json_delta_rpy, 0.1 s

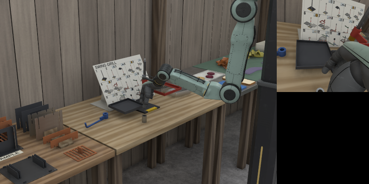R 576 110 128, 21 22 -95, 76 -65 2, 38, tips 19 16 149, 20 95 150, 8 52 89, -13 49 80. Base. Camera -634 1687 887, 58 -74 -33, -79 -62 0

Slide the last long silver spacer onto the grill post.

{"arm": {"position": {"x": -3.1, "y": 0.3, "z": -6.3}, "rotation": {"roll": 0.7, "pitch": -0.7, "yaw": -3.7}, "grip": 0.34}}
